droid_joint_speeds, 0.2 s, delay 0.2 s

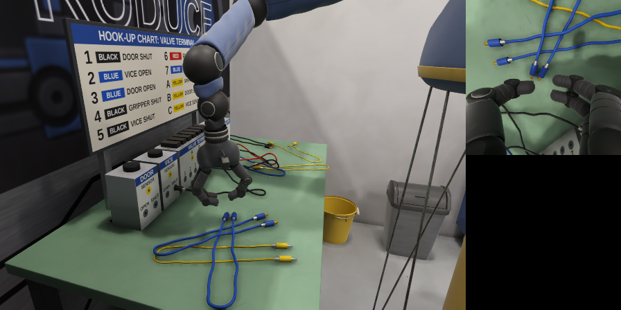R joints 79 27 -109 97 -72 -10 150, 676 -103 907, -8 -4 -100, 98 17 -8, 27, tips 0 -26 159, 15 24 160, -15 24 160. Torso joints 939. Base. Camera 673 596 1287, -3 -94 -33, -100 3 0

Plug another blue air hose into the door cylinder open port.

[-0.02, 0.03, -0.14, 0.08, 0.17, -0.26, -0.43, 0.82, 0.000, 0.000, 0.000, 0.000, 0.000, 0.000, 0.000, 0.000, 0.000, -0.002, 0.000, 0.000, 0.00]
